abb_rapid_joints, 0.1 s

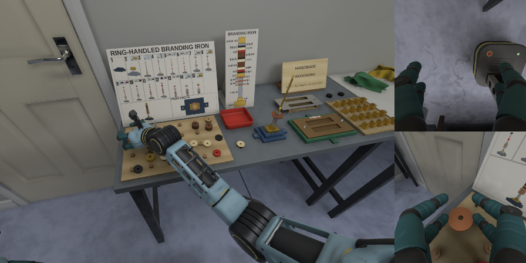R joints 31 -11 -32 77 14 -44 83, 623 130 842, 68 58 -44, 65 -76 0, 34, tips 19 -25 131, 19 25 131, -19 27 132, -19 -26 131. L joints 85 114 -105 144 -105 76 -59, 251 370 788, 0 0 -100, 0 -100 0, 112, tips 19 66 131, 19 -66 131, -19 -66 131, -19 66 131. Torso joints 599. Base. Head -12 45. Camera 132 -15 1302, 69 -15 -71, -21 -98 0
T_ROB_R: MoveAbsJ [30.6,-11.0,-32.0,76.9,14.5,-44.5,82.8], vmax, fine, tool0;
T_ROB_R: g_MoveTo 34.0;
T_ROB_R: Set_thumb [18.6,-25.2,131.3];
T_ROB_R: Set_index [18.6,25.0,131.3];
T_ROB_R: Set_middle [-18.6,27.5,131.6];
T_ROB_R: Set_ring [-18.6,-26.4,131.5];
T_ROB_L: MoveAbsJ [84.6,113.8,-105.2,143.6,-105.1,76.5,-58.7], vmax, fine, tool0;
T_ROB_L: g_MoveTo 111.7;
T_ROB_L: Set_thumb [18.6,66.1,131.0];
T_ROB_L: Set_index [18.6,-66.1,131.0];
T_ROB_L: Set_middle [-18.6,-66.1,131.0];
T_ROB_L: Set_ring [-18.6,66.1,131.0];
Set_torso [599.4];
Set_base [0.0,0.0,0.0];
Set_head [-11.9,44.9];

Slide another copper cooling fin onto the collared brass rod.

T_ROB_R: MoveAbsJ [31.6,-11.3,-31.2,80.3,13.9,-48.8,83.8], vmax, fine, tool0;
T_ROB_R: g_MoveTo 34.4;
T_ROB_R: Set_thumb [18.6,-25.4,131.3];
T_ROB_R: Set_index [18.6,25.4,131.4];
T_ROB_R: Set_middle [-18.6,23.1,130.8];
T_ROB_R: Set_ring [-18.6,-22.9,130.6];
Set_base [-0.1,0.0,0.0];
